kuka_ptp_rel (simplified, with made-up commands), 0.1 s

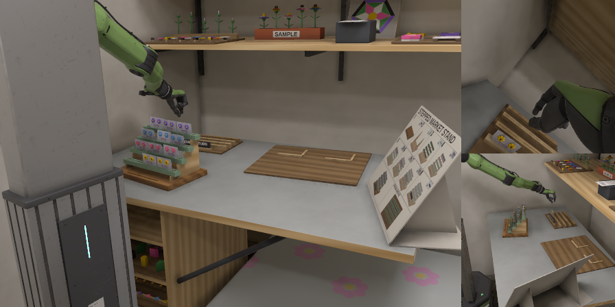R joints 3 57 41 -37 77, 308 -813 149, -4 -36 -93, 21 -92 34, 0, tips 20 37 125, 21 60 127, 6 34 78, -10 33 67. Torso joints 836. Base. Camera -1085 539 559, 61 -74 -30, -78 -63 -3

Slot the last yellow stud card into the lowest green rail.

PTP_REL {A1 0.30, A2 -0.08, A3 -0.33, A4 0.16, A5 -0.28}
SET_torso({t1 -10.0})
